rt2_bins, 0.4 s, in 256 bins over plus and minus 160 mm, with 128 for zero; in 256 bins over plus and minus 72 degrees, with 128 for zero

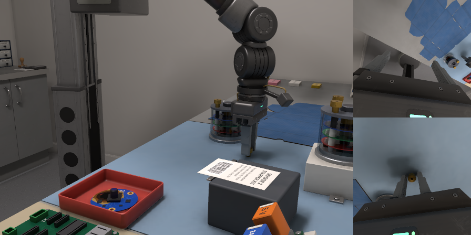R 546 -468 842, 0 0 -100, -35 -94 0, 28. L 626 91 1248, 0 0 -100, 0 -100 0, 110. Base. Camera 515 -1281 1130, -17 95 -26, 98 18 1

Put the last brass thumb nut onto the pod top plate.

0 128 128 129 128 128 128 224 128 128 128 128 128 128 0 128 128 128
